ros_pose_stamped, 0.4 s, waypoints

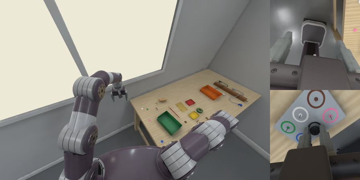R 238 -645 36, -1 0 -100, -24 -97 0, 21. L 510 50 323, 0 0 -100, 0 -100 0, 94. Base. Camera 23 -14 907, 70 -9 -71, -13 -99 0
right_pose: {position: {x: 0.2382, y: -0.6448, z: 0.0359}, orientation: {x: -0.992, y: 0.123, z: 0.005, w: 0.001}}
right_gripper: {position: 0.0211}
left_pose: {position: {x: 0.5098, y: 0.0496, z: 0.3234}, orientation: {x: -1.000, y: 0.000, z: 0.001, w: 0.001}}
left_gripper: {position: 0.0940}
base: {forward: 0.0000, left: 0.0000, turn_left: 0.000}

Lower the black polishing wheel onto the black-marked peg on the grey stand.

right_pose: {position: {x: 0.2383, y: -0.6445, z: 0.0278}, orientation: {x: -0.992, y: 0.123, z: 0.004, w: 0.000}}
right_gripper: {position: 0.0154}
left_pose: {position: {x: 0.5099, y: 0.0493, z: 0.3233}, orientation: {x: -1.000, y: 0.000, z: 0.001, w: 0.001}}
base: {forward: 0.0001, left: 0.0000, turn_left: 0.000}
